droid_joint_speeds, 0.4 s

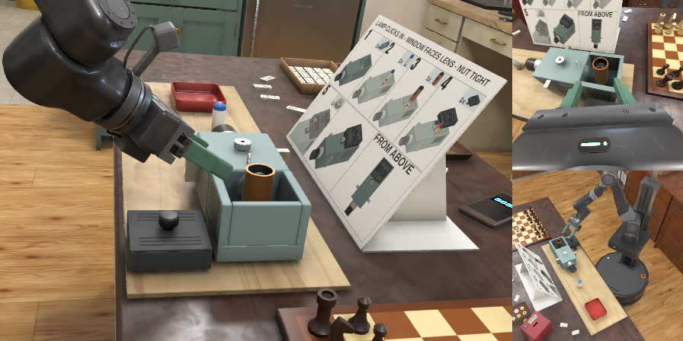R joints 68 37 101 86 43 55, 373 -387 144, 80 -17 -57, -21 -98 -1, 60. Torso joints 422. Base. Camera -54 -907 443, 64 65 -42, 74 -66 12

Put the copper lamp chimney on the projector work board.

[-0.23, 0.08, -0.25, -0.04, -0.15, 0.27, 0.46, 0.000, 0.000, 0.000, 0.000]
